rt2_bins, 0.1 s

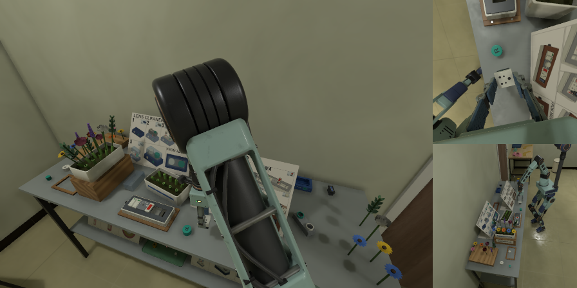R 446 110 893, 0 0 -100, 95 -32 0, 44. Base. Camera 7 123 1536, 81 -11 -57, -14 -99 0

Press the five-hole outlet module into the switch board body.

0 137 145 128 128 128 125 192 128 128 128
